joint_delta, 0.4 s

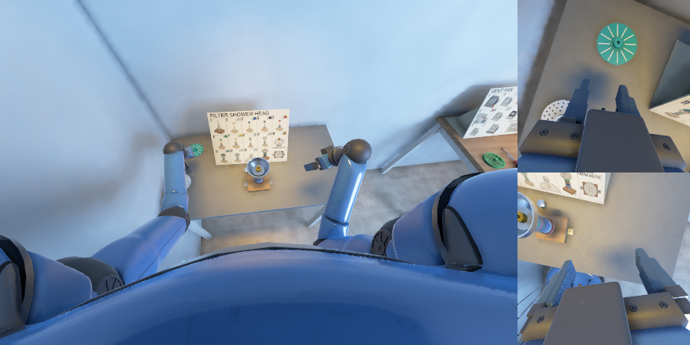R joints 22 1 129 18 -109 -33, 458 -299 275, 41 15 -90, 34 -94 0, 94. L joints 9 24 66 -1 -60 1, 679 309 108, 48 8 -87, 17 -99 0, 43. Torso joints 797. Base. Camera 96 -8 905, 48 -6 -88, -12 -99 0

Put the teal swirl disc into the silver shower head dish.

R499500500499500501500 L500501498500501500500 B559499500
